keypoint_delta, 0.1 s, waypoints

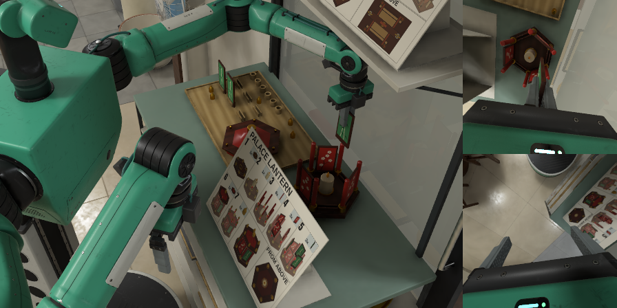R -110 757 560, 0 100 0, 31 0 95, 110. L 294 942 1088, 0 100 0, 90 0 44, 5. Base. Camera 2064, -1 70 72, 100 2 0

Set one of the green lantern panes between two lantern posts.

R500500501500499499500499499 L533619512497500498505500505 B500500500
